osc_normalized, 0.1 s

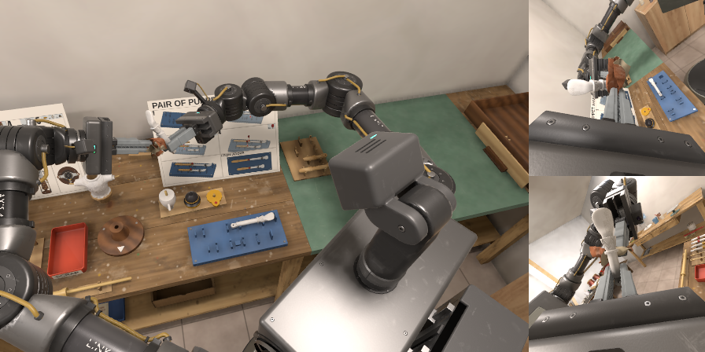R 555 17 430, -10 99 6, 85 12 -52, 13. L 576 62 448, -36 -85 -38, -32 50 -81, 2. Base. Camera 49 292 1047, 38 -47 -80, -73 -68 5

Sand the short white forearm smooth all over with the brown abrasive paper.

[-0.160, 0.007, 0.025, 0.008, -0.022, 0.146, 1.00, -0.130, -0.001, 0.017, -0.109, -0.141, -0.178, 1.00, 0.000, 0.000, 0.000]
